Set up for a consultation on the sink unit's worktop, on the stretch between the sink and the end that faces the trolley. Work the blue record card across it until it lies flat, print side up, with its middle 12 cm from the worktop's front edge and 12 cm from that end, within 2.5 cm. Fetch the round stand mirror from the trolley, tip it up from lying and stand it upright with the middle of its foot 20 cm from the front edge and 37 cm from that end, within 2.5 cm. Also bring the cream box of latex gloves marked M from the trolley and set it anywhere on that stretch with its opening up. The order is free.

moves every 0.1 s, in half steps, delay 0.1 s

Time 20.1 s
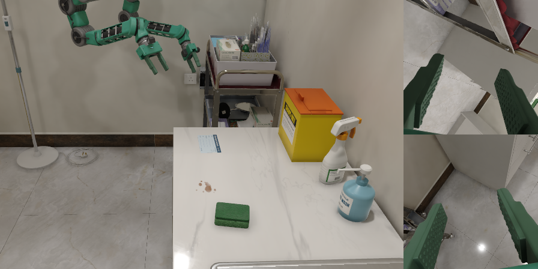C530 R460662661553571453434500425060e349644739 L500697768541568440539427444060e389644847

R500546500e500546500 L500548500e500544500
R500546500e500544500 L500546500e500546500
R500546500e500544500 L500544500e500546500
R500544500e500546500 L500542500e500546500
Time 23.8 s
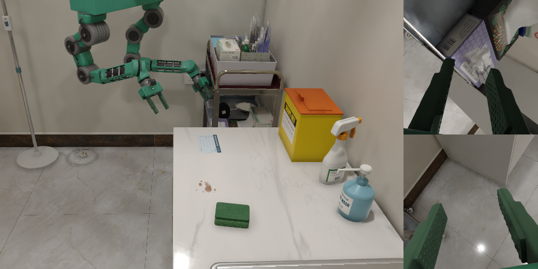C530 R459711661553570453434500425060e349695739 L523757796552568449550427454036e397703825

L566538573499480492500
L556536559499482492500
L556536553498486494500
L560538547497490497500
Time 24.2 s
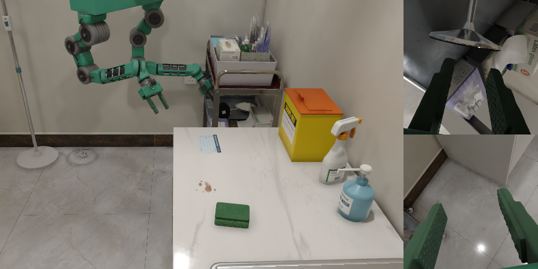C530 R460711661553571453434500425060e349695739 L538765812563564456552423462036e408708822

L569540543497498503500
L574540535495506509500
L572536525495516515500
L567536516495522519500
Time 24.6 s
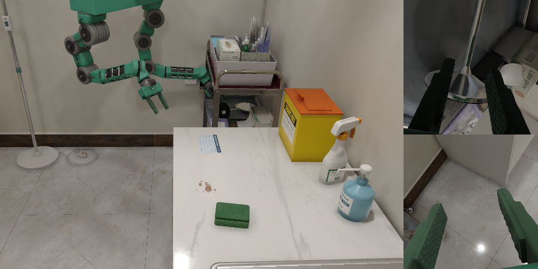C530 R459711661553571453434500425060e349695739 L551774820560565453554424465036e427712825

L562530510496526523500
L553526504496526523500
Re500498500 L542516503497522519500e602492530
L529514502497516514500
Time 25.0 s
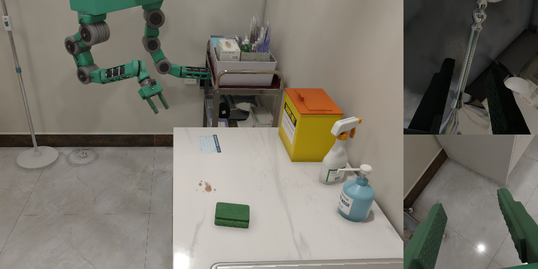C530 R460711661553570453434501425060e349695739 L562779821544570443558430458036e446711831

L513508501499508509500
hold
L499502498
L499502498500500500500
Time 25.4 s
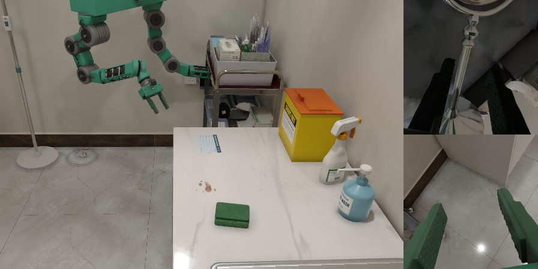C530 R460711661553571453434500425060e349694739 L566781822535572440559433455036e457710834

hold
hold
hold
L494502507494496496500
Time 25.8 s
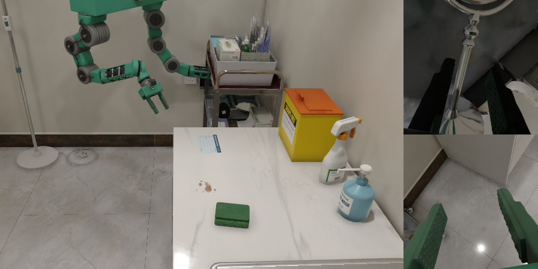C530 R460711661553571453434500425060e349694739 L566781821535572439559433455036e457710834

L492508512490494491500
L496520501491494493500
L509526486
L517528474
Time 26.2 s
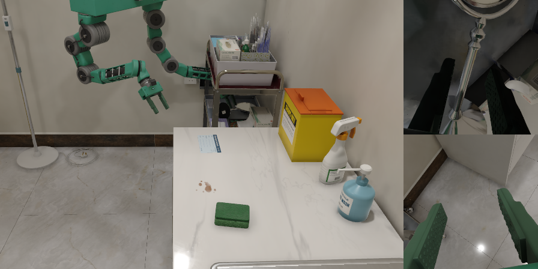C530 R459711661553571453434500425060e349694739 L565783822539567437558429460036e456711834

L519526473499500498500
L510518483
L502508495
hold
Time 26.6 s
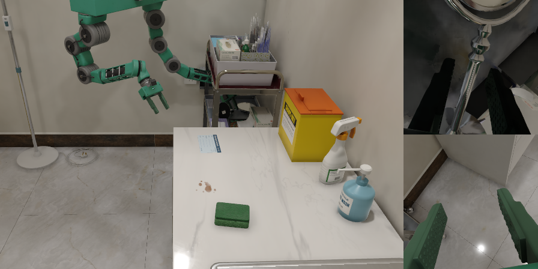C530 R460711661553570453434500425060e349694739 L568788818540566437557428461036e458710834

L500500500500498500464
hold
L499500498500500500500
hold
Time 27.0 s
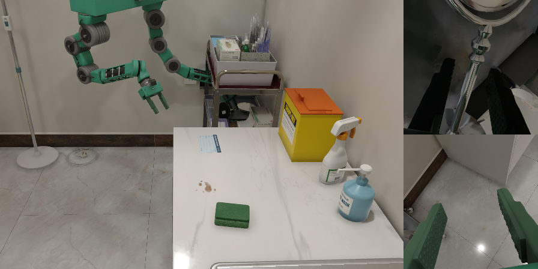C530 R460711661553571453434500425060e349694739 L568788818540566437558428461036e458710834

hold
hold
hold
hold
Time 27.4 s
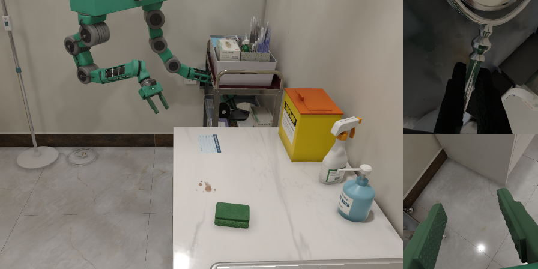C530 R460711661553571453434500425060e349694739 L568788818540566437558428461011e458710834

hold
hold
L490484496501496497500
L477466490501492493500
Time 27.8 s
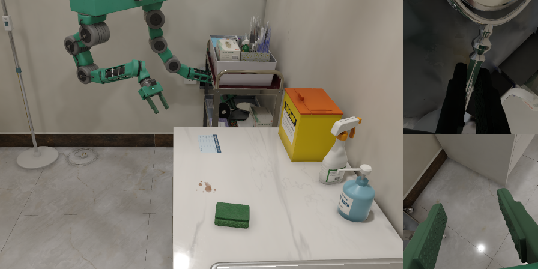C530 R460711661553571453434500425060e349694739 L568788818540566437558428461011e458710834

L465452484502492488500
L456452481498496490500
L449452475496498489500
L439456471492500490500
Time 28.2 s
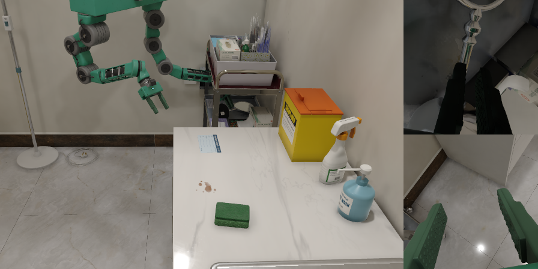C530 R459711661553571453434500425060e349694739 L561779815547564440555425463009e441713829

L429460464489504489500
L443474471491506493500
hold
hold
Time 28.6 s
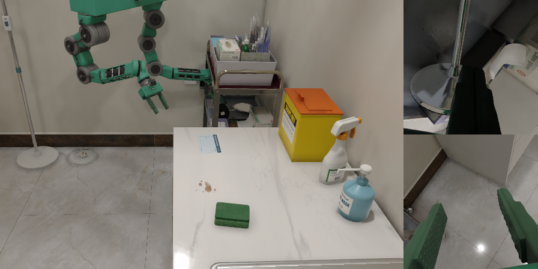C530 R459711661553571453434500425060e349694739 L549772809550558436550420466000e429713826

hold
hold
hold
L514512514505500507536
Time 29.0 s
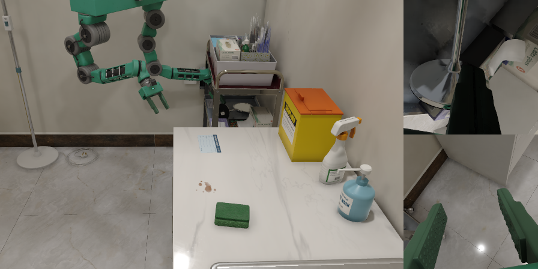C530 R460711661553571453434500425060e349694739 L550772809550558435549420466000e429713826

L534522532510502515500
L548530545514502520500
L552532548515500522500
L540532542515500522500
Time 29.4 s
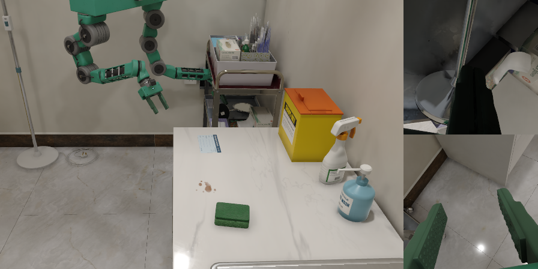C530 R460711661553570453434501425060e349694739 L556776815543566439556427461004e442713829

L530526533512500519500
L516516519507498512500
L507506508
hold
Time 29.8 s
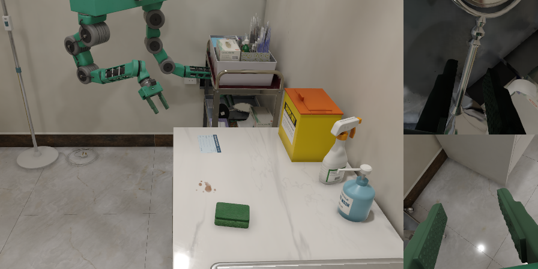C530 R460711661553570453434501425060e349694739 L562780821536575444564437457036e450711832

hold
hold
L508508493499500498500
L511518485499500496500
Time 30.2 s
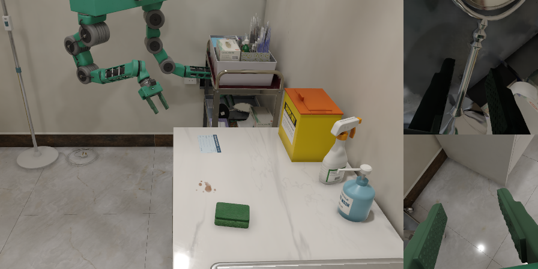C530 R460711661553571453434500425060e349694739 L561781821536575444564437457036e450711832

L513526478496500495500
L510526477496500495500
L511524478496498495500
L510522483496498495500
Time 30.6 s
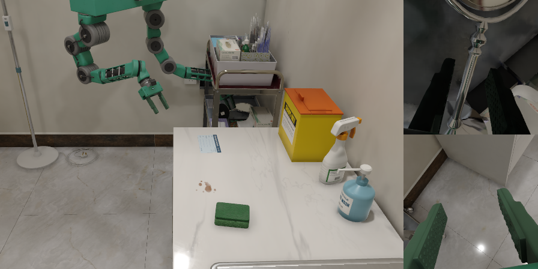C530 R460711661553571453434500425060e349694739 L564786816538572442562434458036e452711831

L506514489
hold
hold
L500500500500500500464
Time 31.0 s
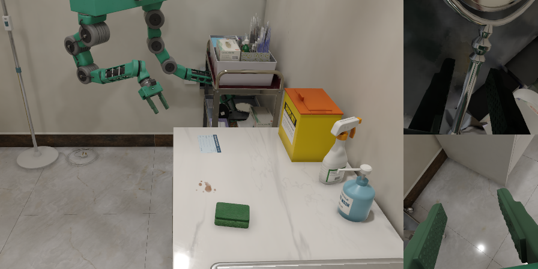C530 R460711661553571453434500425060e349694739 L565788814539571441561432460036e453712831

hold
hold
hold
hold
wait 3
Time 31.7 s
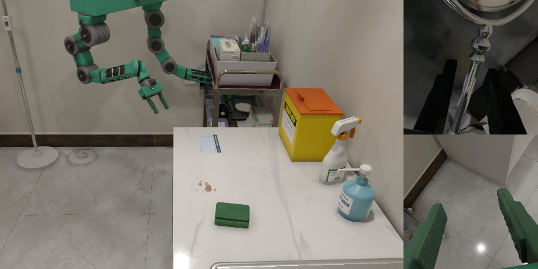C530 R460711661553571453434500425060e349694739 L565788814539571441562432460027e453712831

hold
hold
hold
hold
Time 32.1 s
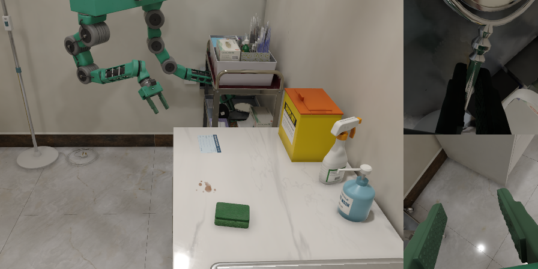C530 R460711661553571453434500425060e349694739 L565788814539571441562432460011e453712831

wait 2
L494478496501500493500
L486458493501502487500
L475442486498502484500
L463442483494504485500
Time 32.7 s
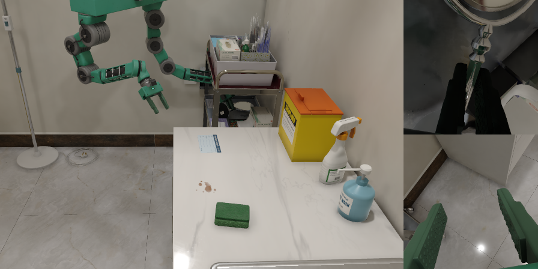C530 R460711661553571453434500425060e349695739 L564784814542570442559430459011e449712830

L448444473488508487500
L437450465485512489500
L431464463486514491500
L431472463486514493500
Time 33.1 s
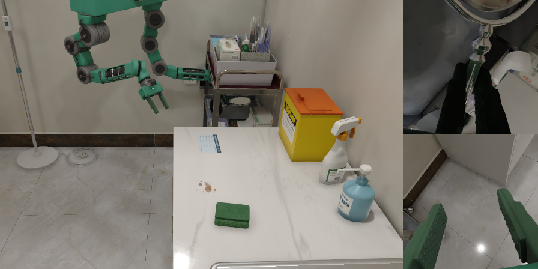C530 R460711661553571453434500425060e349694739 L554774809545562436550423461011e436713827

L420476461491520493500
L404478454495526493500
L390484451501532493500
L385488449506534493500
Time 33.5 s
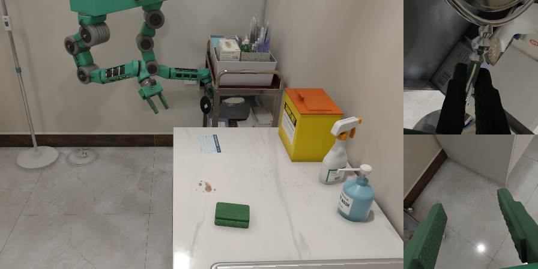C530 R460711661553571453434500425060e349694739 L535768800538556426539418458011e420712824

L386492451510536494500
L387494455514536492500
L391496459515536494500
L396498462515534494500
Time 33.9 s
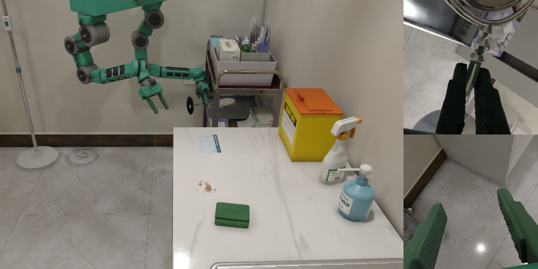C530 R459711661553571453434500425060e349694739 L515767791525560424526420446011e409709822

L416498469513528495500
L439500477511522496500
L467500487
hold
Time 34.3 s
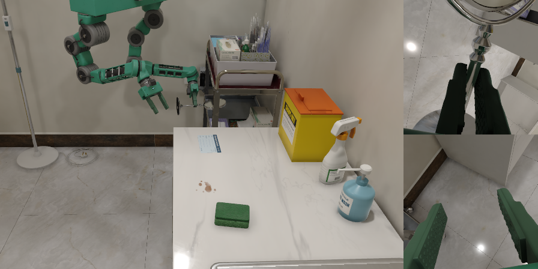C530 R459711661553571453434500425060e349694739 L498767785513566426511425434011e398705823

hold
L501498502
hold
B501499502
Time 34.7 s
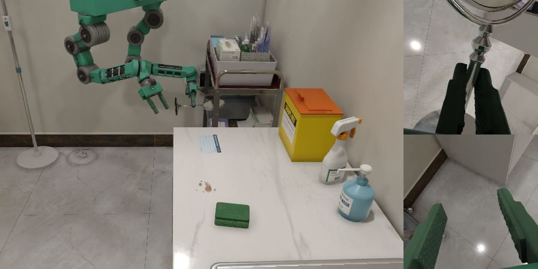C530 R459711661553571453434500425060e349694739 L497767785511567427509426434011e397705824

B504494508
B508488517
B513481527
B517476535
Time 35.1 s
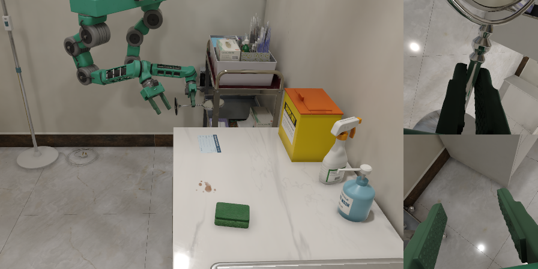C530 R465711659555571456437500422060e351694731 L496767784515567427512426434011e395705818

B522470543
B526465551
B529460558
B532456565
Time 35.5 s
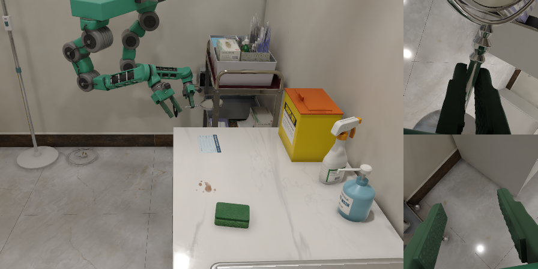C530 R480711653560571463448500415060e357694714 L495767781524567430521426436011e392705805

B535454569
B538451573
B540448577
B541446580
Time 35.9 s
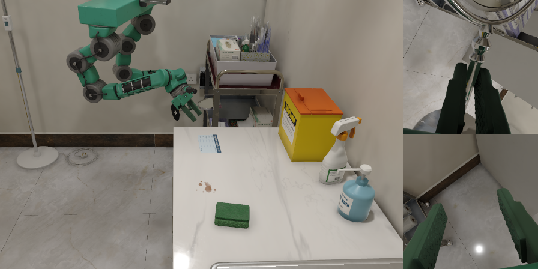C530 R511711647568571479470500405060e379695673 L495767774540567437535426443011e389705770

B542445583
B542445583
L504498501 B542446581
B541447579
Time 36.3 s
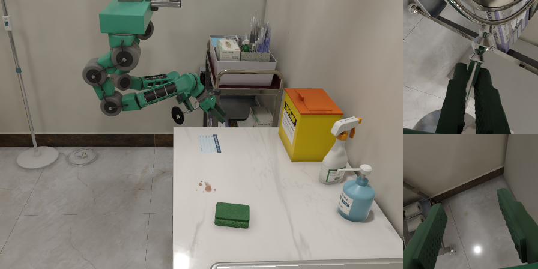C530 R540711647571571494491500400060e401695648 L496767768553567448547426453011e392705745

B539449576
B537451573
B535453569
B532457564
